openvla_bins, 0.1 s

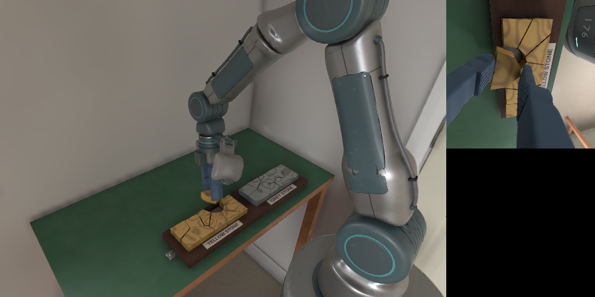R -19 126 816, 7 94 33, 45 27 -85, 35. Base. Camera 643, 5 -83 -55

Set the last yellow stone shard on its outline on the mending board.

130 131 127 129 117 120 76 128 128 128
